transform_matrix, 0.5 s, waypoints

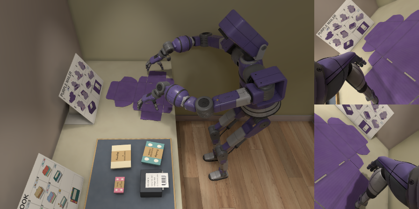R 532 -441 903, -6 -12 -99, 99 -10 -5, 96, tips 15 -11 123, 21 105 124, 4 106 125, -13 107 122. L 628 -46 903, 0 13 -99, -93 37 5, 96, tips 15 12 123, 21 -106 124, 4 -106 125, -13 -107 122. Base. Camera 717 965 2048, -10 -67 -74, -99 13 1
right matrix: 0.091 0.994 -0.061 0.532 0.988 -0.098 -0.116 -0.441 -0.122 -0.050 -0.991 0.903; gripper: 0.096; thumb: 0.015 -0.011 0.123; index: 0.021 0.105 0.124; middle: 0.004 0.106 0.125; ring: -0.013 0.107 0.122
left matrix: -0.372 -0.928 -0.004 0.628 -0.920 0.368 0.130 -0.046 -0.119 0.052 -0.992 0.903; gripper: 0.096; thumb: 0.015 0.012 0.123; index: 0.021 -0.106 0.124; middle: 0.004 -0.106 0.125; ring: -0.013 -0.107 0.122
base: 0.000 0.000 0.000

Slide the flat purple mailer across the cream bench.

right matrix: 0.098 0.993 -0.060 0.533 0.988 -0.104 -0.111 -0.440 -0.116 -0.048 -0.992 0.871; thumb: 0.015 -0.012 0.123; ring: -0.013 0.106 0.121
left matrix: -0.370 -0.929 -0.004 0.629 -0.921 0.367 0.130 -0.044 -0.119 0.052 -0.992 0.871
